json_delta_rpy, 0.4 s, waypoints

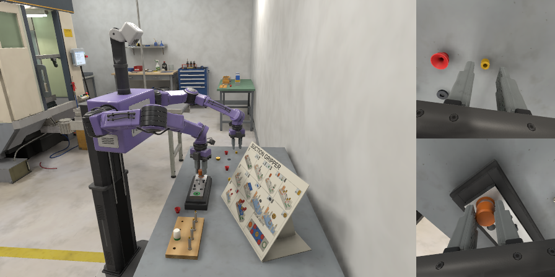R 429 4 87, 0 0 -100, 97 -25 0, 28. L 526 470 47, 0 0 -100, 90 43 0, 34. Base. Camera 803 -1137 689, -26 90 -34, 96 27 -2

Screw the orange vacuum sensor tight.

{"right": {"position": {"x": 0.3, "y": -0.1, "z": -0.3}, "rotation": {"roll": 0.0, "pitch": 0.0, "yaw": -6.3}, "grip": 0.14}, "left": {"position": {"x": -0.2, "y": -0.3, "z": 0.2}}, "base": {"forward": 0.3, "left": 0.0, "turn_left": 0.0}}
